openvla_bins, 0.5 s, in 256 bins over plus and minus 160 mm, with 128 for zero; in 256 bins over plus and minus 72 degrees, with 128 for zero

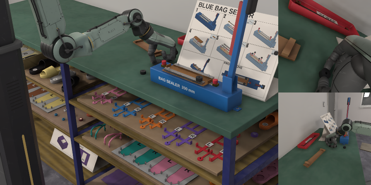R 106 -122 1958, 10 88 47, 96 -21 19, 8, tips 22 36 128, 24 74 130, 8 53 85, -13 49 76. Base. Camera 795, -5 -89 -46

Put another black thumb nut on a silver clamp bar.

126 89 107 128 128 128 0 128 131 128 129 126 128 128 128 123 128 128 124 128 128 128
